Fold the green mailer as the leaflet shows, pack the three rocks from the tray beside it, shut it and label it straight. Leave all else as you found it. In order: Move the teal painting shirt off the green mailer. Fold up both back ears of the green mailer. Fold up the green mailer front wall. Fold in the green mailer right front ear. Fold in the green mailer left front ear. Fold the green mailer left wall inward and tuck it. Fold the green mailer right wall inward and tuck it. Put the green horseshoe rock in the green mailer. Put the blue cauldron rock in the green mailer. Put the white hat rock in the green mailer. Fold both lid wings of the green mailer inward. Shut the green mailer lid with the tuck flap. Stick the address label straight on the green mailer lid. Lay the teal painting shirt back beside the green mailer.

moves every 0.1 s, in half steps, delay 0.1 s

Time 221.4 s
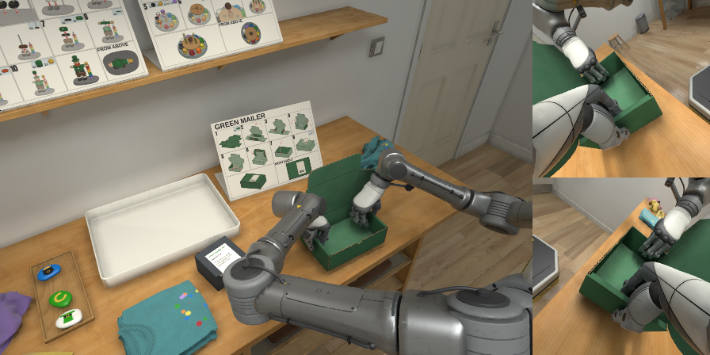C538 R579727475512599507414514451004t516533633i524553634m507553635r488553630e667691445 L532726449494600496414493450004t517459633i524439634m506438633r489438630e488652359

Rt492529488 Lt502474488 B511574455
Rt492529488 Lt502474489 B510574455
Rt491529488i498494497 Lt502474488 B510574455
Rt491529488 Lt502474488 B510573455
Rt491529488 Lt502474488 B511571456
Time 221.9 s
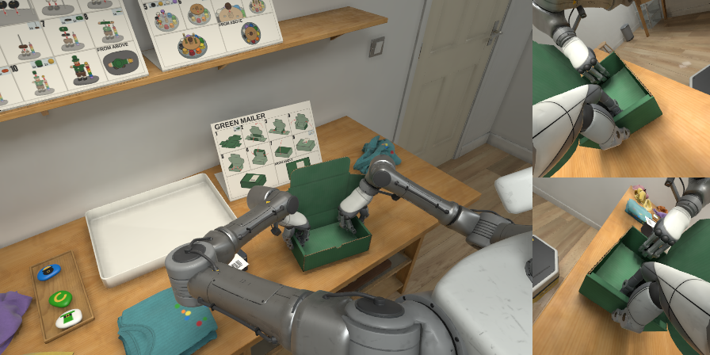C538 R567727469513599505407514465004t516533633i525553634m507553635r488553630e649691424 L516726450493600497407493465004t517459633i524439634m506438633r489438630e459652369

Rt491529488i498493497 Lt502474488 B510568458
Rt491529488 Lt502474488 B509566460
Rt491529488 Lt502474488 B508562462
Rt491529488i498492496 Lt502474488 B508557465
Rt491529488 Lt501474488 B507552468
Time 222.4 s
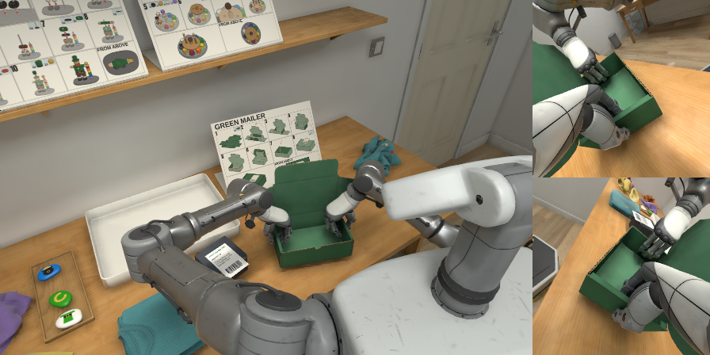C538 R555727465514599503403514480004t516533633i524553634m507553635r488553630e630691409 L502726455493600498402493480004t517459633i524439634m506438633r489438630e433652383

Rt491529488 Lt501474488 B506547472
Rt491529488 Lt501474488 B505541475
Rt491529488 Lt501474488 B504534479
Rt491529488 Lt501474488 B503528483
Rt491529488 Lt501474488 B502521488
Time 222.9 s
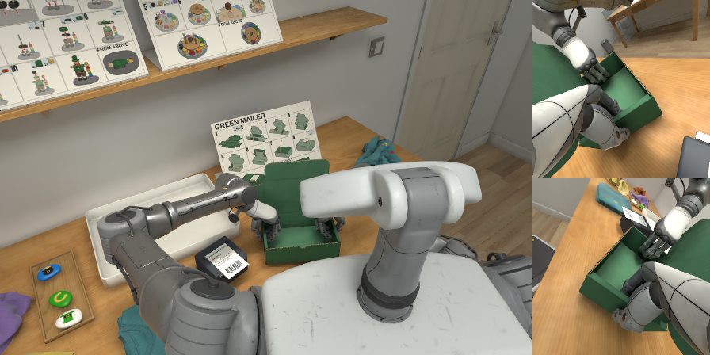C538 R547727463514599502402514490004t516533633i524553634m507553635r488553630e616691400 L493726458493600499401493489004t517459633i524439634m506438633r489438630e418652394

Rt491529488i499491496 Lt501474488 B502513492
Rt491529488 Lt501474488 B501506496
Rt491529488i499492497 Lt501474488
Rt491529488i498494498 Lt501474488m500506497
Rt491529488 Lt501474488
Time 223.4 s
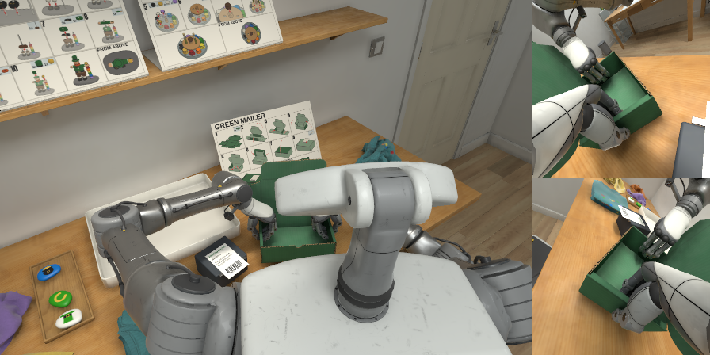C538 R545727463514599501401514492004t516533633i525553634m507553635r488553630e612691398 L491726460493600499401493492004t517459633i524439634m506438633r489438630e413652397

Rt491529488i498493497 Lt501474488
Rt491529488i498492496 Lt501474489
Rt491529488 Lt501474489
Rt491529488r501498499 Lt501474489
Rt491529488 Lt501474489
